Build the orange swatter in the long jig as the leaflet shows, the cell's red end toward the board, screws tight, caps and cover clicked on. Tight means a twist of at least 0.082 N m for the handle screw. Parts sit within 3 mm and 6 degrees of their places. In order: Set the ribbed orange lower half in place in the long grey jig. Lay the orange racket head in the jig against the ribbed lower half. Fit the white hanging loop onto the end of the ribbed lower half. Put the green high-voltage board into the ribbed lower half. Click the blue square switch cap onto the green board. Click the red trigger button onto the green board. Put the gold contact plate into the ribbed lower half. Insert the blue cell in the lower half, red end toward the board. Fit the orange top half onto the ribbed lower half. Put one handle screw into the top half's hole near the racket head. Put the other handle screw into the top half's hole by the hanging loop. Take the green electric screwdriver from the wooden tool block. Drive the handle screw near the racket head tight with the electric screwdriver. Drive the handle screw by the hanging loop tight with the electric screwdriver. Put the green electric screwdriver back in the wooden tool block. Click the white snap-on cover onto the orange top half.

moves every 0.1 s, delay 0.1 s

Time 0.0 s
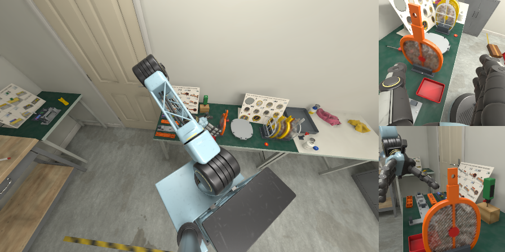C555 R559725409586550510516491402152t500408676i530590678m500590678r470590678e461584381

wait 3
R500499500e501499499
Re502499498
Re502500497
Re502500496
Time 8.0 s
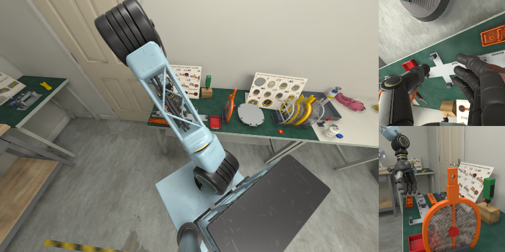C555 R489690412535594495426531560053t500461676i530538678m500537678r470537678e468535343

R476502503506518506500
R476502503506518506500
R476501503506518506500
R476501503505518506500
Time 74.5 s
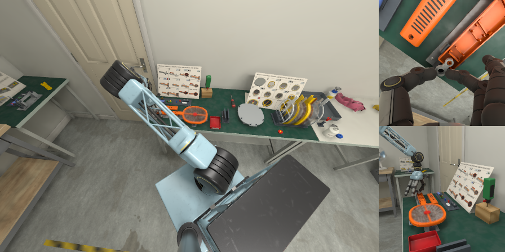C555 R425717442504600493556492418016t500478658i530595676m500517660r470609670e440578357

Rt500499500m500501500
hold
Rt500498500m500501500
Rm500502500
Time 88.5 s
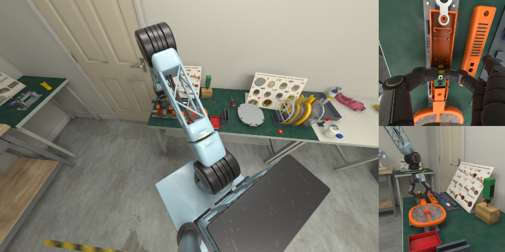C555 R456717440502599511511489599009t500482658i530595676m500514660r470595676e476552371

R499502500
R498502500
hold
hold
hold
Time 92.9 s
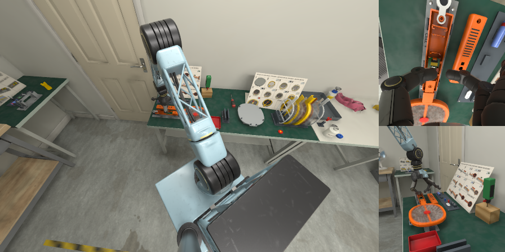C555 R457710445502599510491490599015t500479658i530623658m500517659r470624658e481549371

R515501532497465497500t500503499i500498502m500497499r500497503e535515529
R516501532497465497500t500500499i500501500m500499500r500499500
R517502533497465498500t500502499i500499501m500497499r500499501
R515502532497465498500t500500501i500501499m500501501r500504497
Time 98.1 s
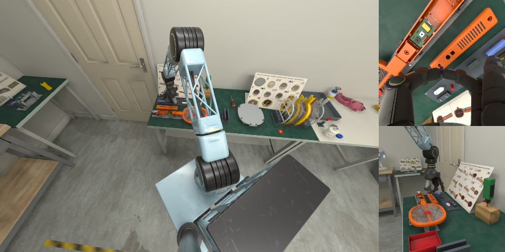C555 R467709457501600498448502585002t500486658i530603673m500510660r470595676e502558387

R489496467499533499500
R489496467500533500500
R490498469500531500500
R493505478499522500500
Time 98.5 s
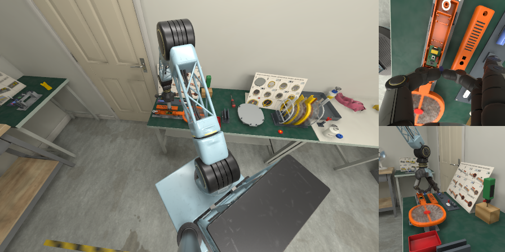C555 R462707444500600498493502600002t500486658i530603673m500511660r470595676e493551378

R495512488499512500500
R499511496499505500500
R500504498
hold
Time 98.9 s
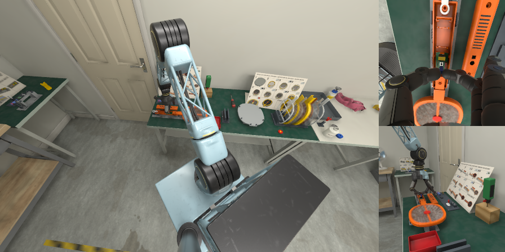C555 R461711439500600497510503599002t500486658i530603673m500511660r470595676e488550375

hold
hold
R499503500502500500500
R498506500503500500500
R498505500
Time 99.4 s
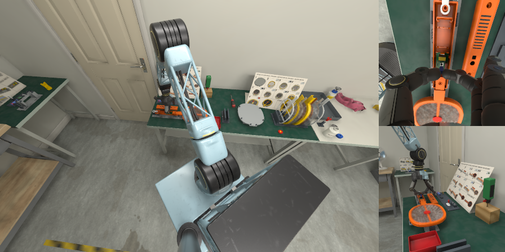C555 R460711439500600499510501599002t500486658i530603673m500511660r470595676e487550375

R499502500501500500500
hold
hold
hold
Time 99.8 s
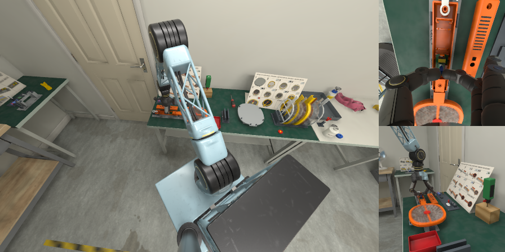C555 R460712439500600500510500600002t500486658i530603673m500511660r470595676e486551375

R501503500
R501507500500501500500
R500509500
R500508500
R500506500
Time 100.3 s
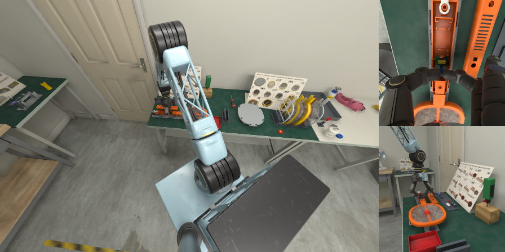C555 R460714439500600500511500599002t500486658i530603673m500510660r470595676e486552376

hold
hold
R500503499
R500501499
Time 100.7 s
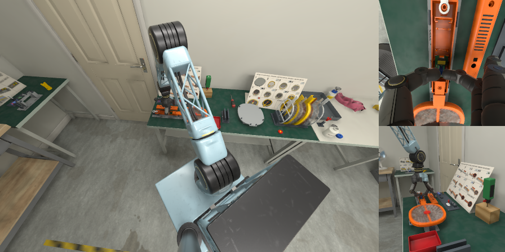C555 R460715439500600500511500599002t500485657i530603673m500510659r470595676e486552376

R500498499
R500497499
R500497500
hold
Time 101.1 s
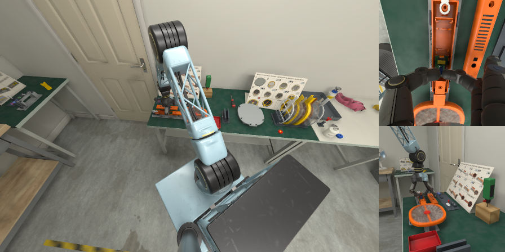C555 R460714439500600500511500599002t500485658i530603673m500510660r470595676e486552376

hold
hold
R500501500
R500502500t500505497i500504498m500493496
Rt500502499i500501499m500497499
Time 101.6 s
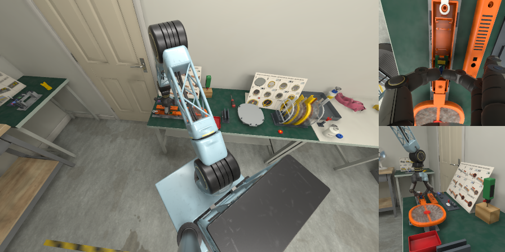C555 R460714439500600500511500599002t500485658i530603673m500510660r470595676e486551376

Rt500499500i500499500m500501500
hold
Rt500498500i500500501
Ri500501500m500502500
Rt500496500i500509495m500505500r500511494
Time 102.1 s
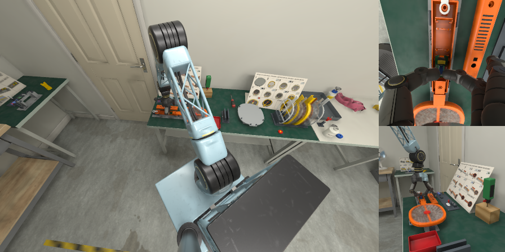C555 R460714439500600500511500599003t500484658i530603673m500511660r470595676e486552376

Ri500514490m500506500r500517491
Rt500498500i500513491m500504500r500522486
Ri500508494r500515489
Ri500505496r500511491
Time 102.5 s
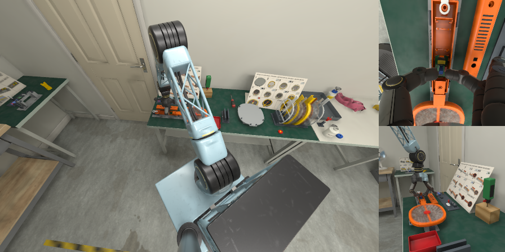C555 R460714439500600500511500599012t500481658i530613666m500516660r470612667e486552376

Ri500508493r500507494
R500499500r500505496
R500492500
R500484500e508490495
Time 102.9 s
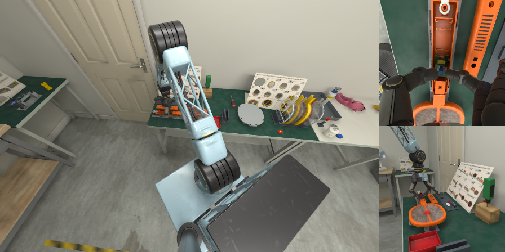C555 R460714439500600500511500599013t500481658i530622659m500517660r470623658e486552376

R500481500e509488494
R501484500e506491494
R500491500e502495496
Re501498499
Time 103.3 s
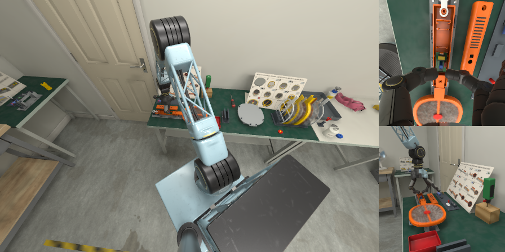C555 R460707439500600500511500599013t500481658i530624657m500517660r470624657e488547373

hold
hold
hold
hold
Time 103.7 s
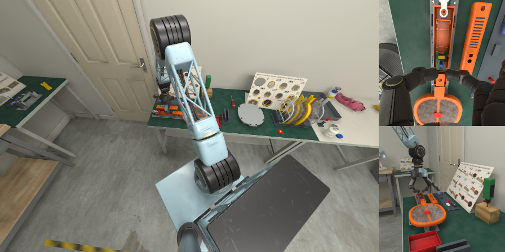C555 R460707439500600500511500599013t500481658i530624657m500517660r470624657e489547373

R507501512503511502500m500501500
R513503524507522504500
R519505534508530506500
R521505538507533507500
R522505541504536506500
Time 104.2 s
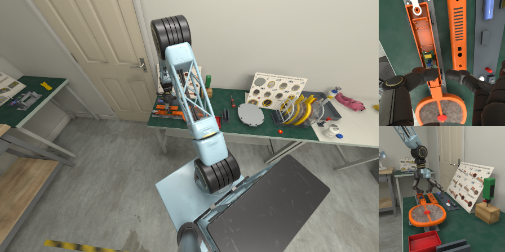C555 R464708448496600508536494593013t500481658i530624657m500517660r470624657e489548375

R522505542502536505500
R521506542499536504500
R521505543496536504500
R521505543492535502500
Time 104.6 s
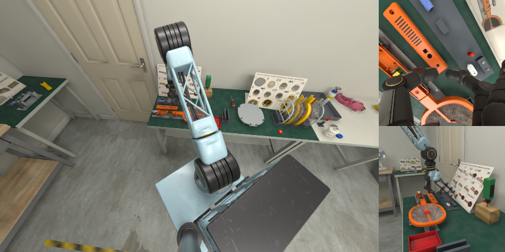C555 R473710465494599513578496563014t500481658i530624657m500517660r470624657e490555380

R519506540490532500500
R514512531491525499500
R509516520494516499500
R505512509498508499500
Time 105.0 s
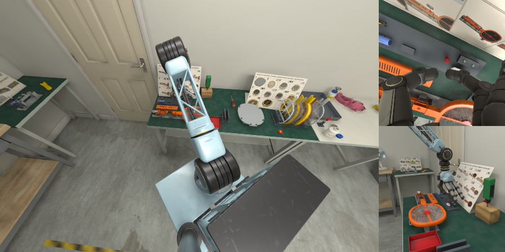C555 R481713480497600502598503522014t500481658i530624657m500518660r470624657e487571389

hold
R500499500
hold
hold
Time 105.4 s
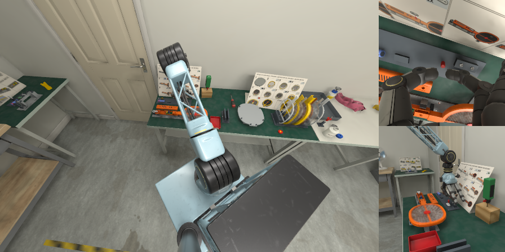C555 R482716483497600500599503514014t500481658i530624657m500518660r470624657e486576392

hold
R501502500500507500500
R501505501499514500500
R501508501499517500500
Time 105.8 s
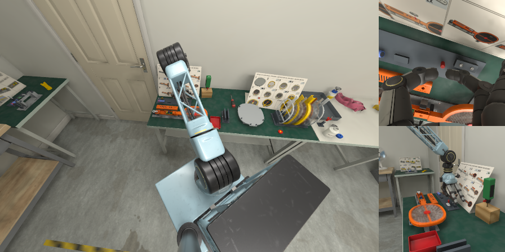C555 R482716483498600500599502512014t500481658i530624657m500518660r470624657e486576391

R501509501500516500500
R502511500500511500500
R500512500500505500500t500502500m500498500
R500509500t500505500m500495500
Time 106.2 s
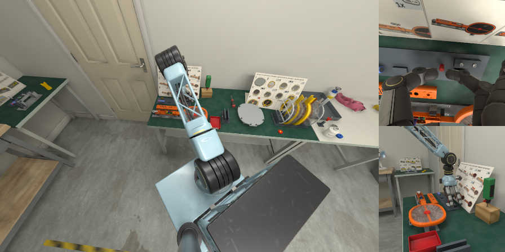C555 R483720483497600500599503490014t500481658i530624657m500518660r470624657e484580392

Rt500505500m500495500
Rt500504500m500495500
Rt500504500m500495500
Rt500500499m500498499
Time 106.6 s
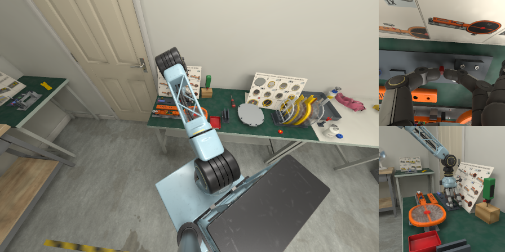C555 R483722483498600500599502489005t500485658i530624657m500513661r470624657e483581393

Rt500502497i500497503m500495496r500497503
Rt500504496i500493506m500491494r500493506
Rt500505496i500493506m500491494r500493506
Rt500506497i500492506m500490495r500492506
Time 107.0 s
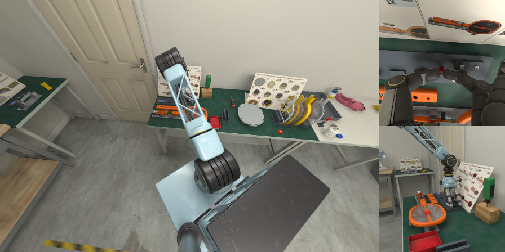C555 R483722483498600500599502489004t500485658i530622660m500512660r470622660e483581392

Ri500492506r500492506
Ri500492506r500492506
Ri500492505r500492505
Ri500492505r500492505
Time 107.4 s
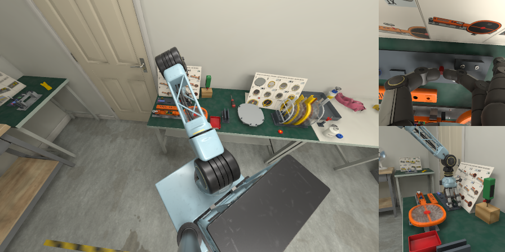C555 R483722483498600500599502489004t500484658i530612667m500512660r470612667e483581393

hold
Ri500494503r500493504
hold
Ri500495502
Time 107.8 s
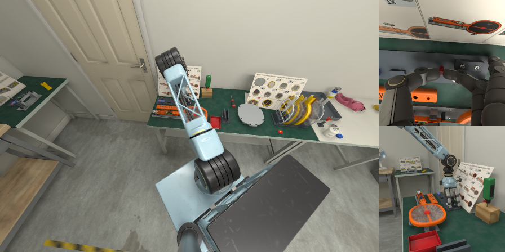C555 R483722483498600500599502489004t500484658i530603672m500512660r470603673e483581393

Ri500495502r500497501
R500497500i500495502
R500485499502500501500r500498501
R499472497504498501500r500497501
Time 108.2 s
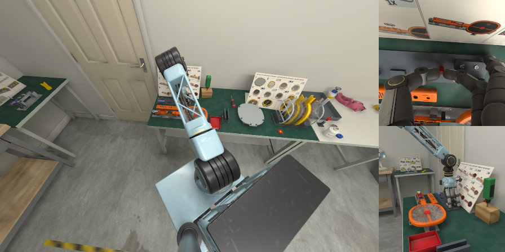C555 R483722483497600500599503489004t500484658i530597675m500512660r470598675e484581392

R495466487506490501500
R491471476507481500500
R487480467505474499500
R485487463502469498500
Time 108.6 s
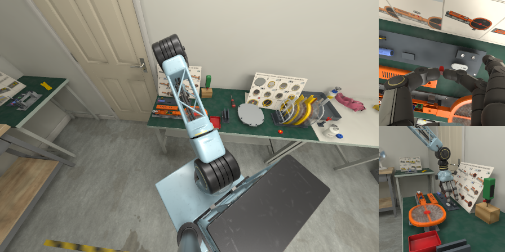C555 R480710477496600508600504508004t500484658i530595676m500512660r470595676e485566386

R484491462500467497500
R485491461500467497500
R484490460500467497500
R484490460500467497500
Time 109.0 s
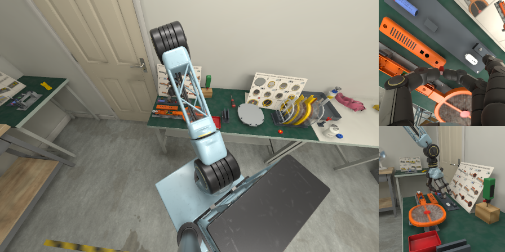C555 R474706461495600508585500552004t500484658i530595676m500512660r470595676e487554378

R484491461500467497500
R485492462499468498500
R486499465496471497500
R488508471494476497500
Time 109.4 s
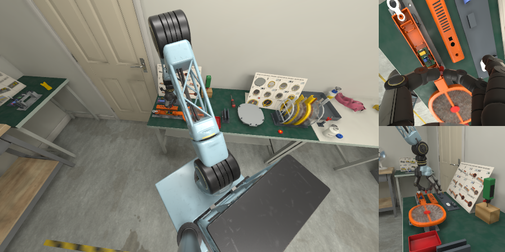C555 R467702445496600506552497585004t500484658i530595676m500512660r470595676e489544371

R492520483494485497500
R498524495495494498500
R500518500
R500507500498501500500
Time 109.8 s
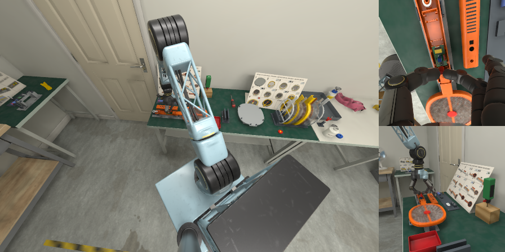C555 R465709439499600499535501594004t500484658i530595676m500512660r470595676e487547373

hold
hold
hold
hold
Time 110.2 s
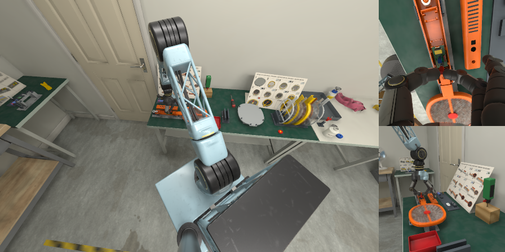C555 R465710438499600498536503593004t500484658i530595676m500512660r470595676e487549374

R500503500500500501500
R499507501501500502500
hold
hold
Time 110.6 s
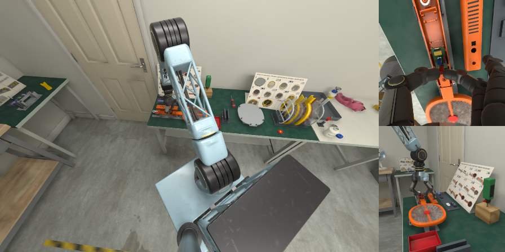C555 R464712439498600498536503593004t500484658i530595676m500512660r470595676e488550375

hold
hold
R500504500
R500508500
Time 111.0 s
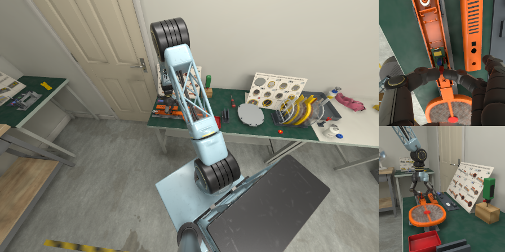C555 R464712439497600498536502593004t500484658i530595676m500512660r470595676e488550375

R500510500
R500508500
R500507499499500500500
hold
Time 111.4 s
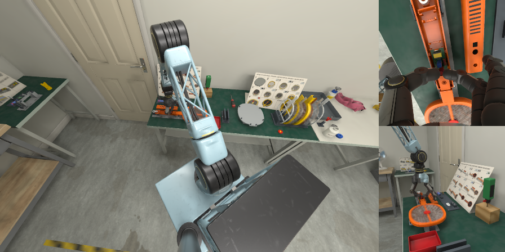C555 R464715439497600499536502593004t500484658i530595676m500512660r470595676e487551377

hold
hold
hold
hold
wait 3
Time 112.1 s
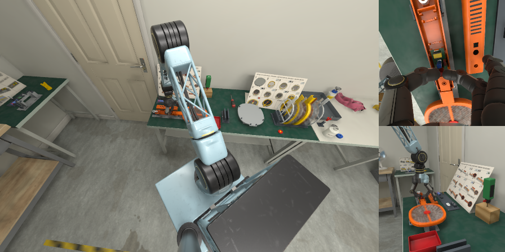C555 R464715439497600498536503593003t500485657i530595676m500511659r470595676e488552377

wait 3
R501501499
R501499499m500493497r500499500
R500497500
R500496500
Rt500506497m500492497
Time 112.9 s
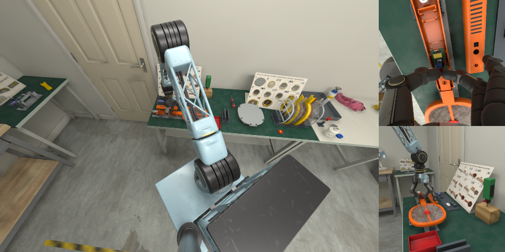C555 R464715439497600498536503593002t500485658i530595676m500510659r470594676e488552377

hold
hold
hold
hold
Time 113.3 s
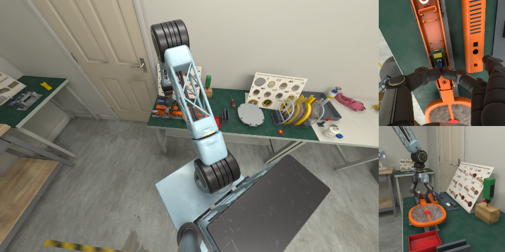C555 R464714439497600498536503593002t500485658i530595676m500511660r470594676e488551376

R500501500
R500502500t500505497m500493496
Rt500502499m500498499
Rt500499500m500501500
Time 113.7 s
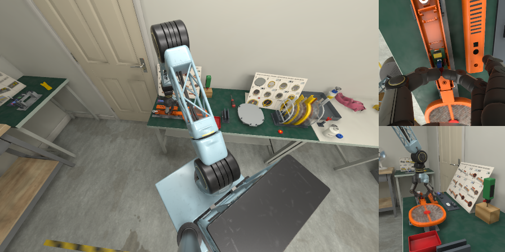C555 R464715439497600498536503593002t500485658i530595676m500511660r470594676e488552377

hold
Rt500499500m500501500
Rt500498500m500502500
Rt500496500i500502499m500504500r500502499
Rt500494500i500511494m500507500r500511495
Rt500496500i500517491m500505500r500517491
Rt500499500i500516490m500502500r500520488
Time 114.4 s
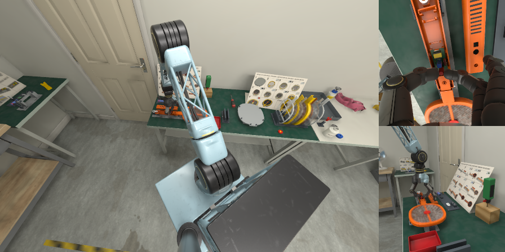C555 R464715439497600498536503593011t500481658i530598674m500515660r470598675e488552377

Rt500501500i500515490r500518488
Ri500512491r500512491
R500498500i500509493r500507494
R500491500i500505496
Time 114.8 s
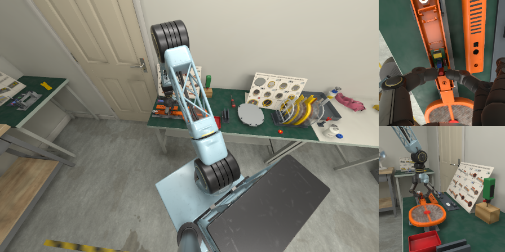C555 R464715439497600498536503593014t500480658i530619662m500517660r470620661e488552377

R500484500i500503497r500503498
R500482500
R500485499i500501499
R500491500
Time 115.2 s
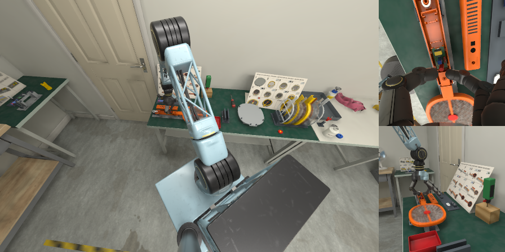C555 R464710439497600498536503593014t500481658i530624657m500517660r470625657e488548374

hold
hold
hold
hold
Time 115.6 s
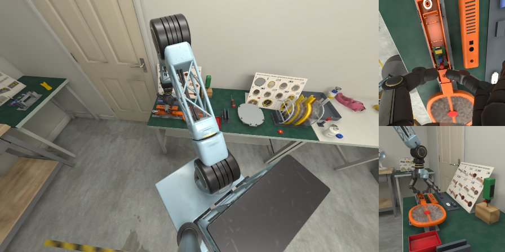C555 R464707439497600498536503593014t500481658i530625657m500517660r470625657e489547373

R498501504509496503500t500498500m500502500
R495502509516490506500t500495500m500505500
R490501519514479504500t500494500m500506500
R485502530508470499500
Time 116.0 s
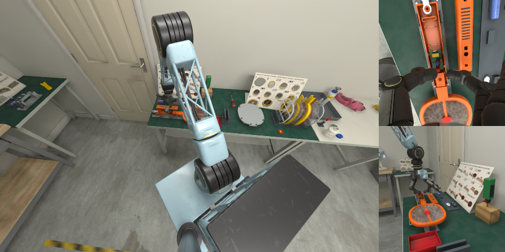C555 R463708442492599510527492596019t500478658i530625657m500520660r470625657e491545372

R480505536504466495500
R481505536503465494500
R481504535504465495500
R482505536504465495500
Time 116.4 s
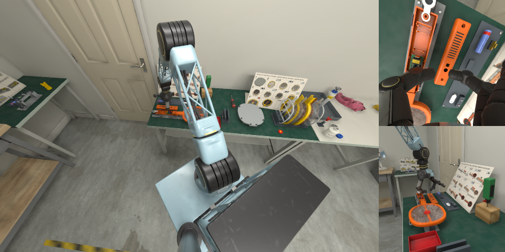C555 R455709456493599512478486596025t500475658i530625657m500523660r470624657e492552379

R482505536503466495500
R481504536503466495500
R482504536503466495500
R481504536503465495500
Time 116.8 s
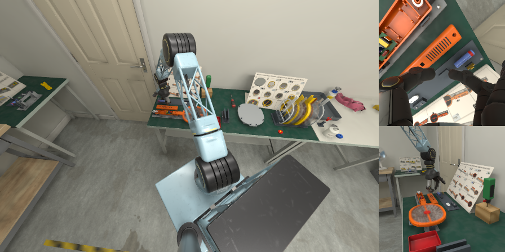C555 R448711471494599513433487573026t500475658i530625657m500524660r470624657e494563387

R481504536503466495500
R481504535503466495500
R482504533500469494500
R484504530497472494500
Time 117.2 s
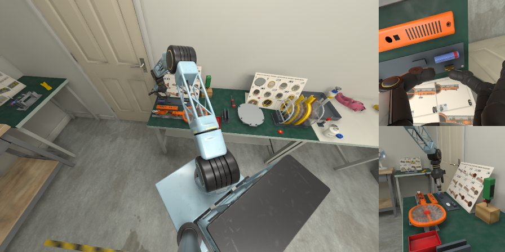C555 R440713485496599513405492531026t500475658i530625657m500524660r470624657e495578395

R490509520493482494500
R496514509490493495500
R499512502493499496500
R500506500
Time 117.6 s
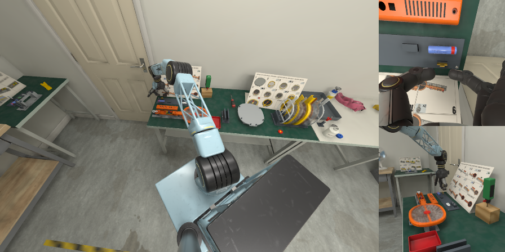C555 R437717492502600501401502511026t500475658i530625657m500524660r470625657e491598401

hold
R500500499500501500500
hold
hold
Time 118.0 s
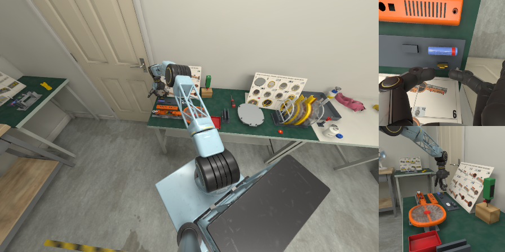C555 R437718492503600500401503511026t500475658i530625657m500524660r470625657e489602401

R500506499
R500513499500500501500
R500517500
R500514500t500503500m500498500
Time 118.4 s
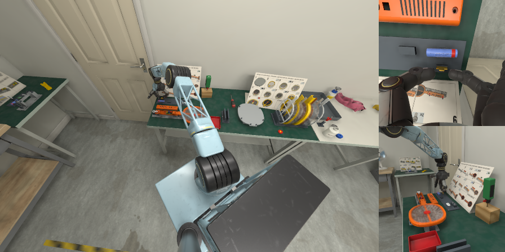C555 R437721492502600500401502511026t500475658i530625657m500524660r470625657e489604402

R500507500t500506500m500495500
R500503500
Rt500504500m500495500
Rt500499499i500499501m500498498
